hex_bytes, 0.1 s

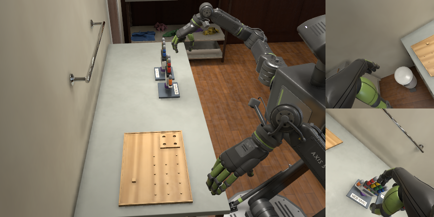R 100 667 1368, -1 100 3, -100 -1 -9, 55, tips 15 12 124, 24 82 125, 6 82 125, -10 40 66, -22 39 60. L 173 613 490, 0 100 0, 96 0 28, 96, tips 15 12 123, 21 -106 124, 4 -106 125, -13 -107 122, -28 -104 102. Base. Camera 949, -1 61 79, 100 1 0

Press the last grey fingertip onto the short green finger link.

8637AC8208008008006EC8008008008008008008008008008008008008008008008018057FE800800800000800800800800800800800800800800800800800800800800800800
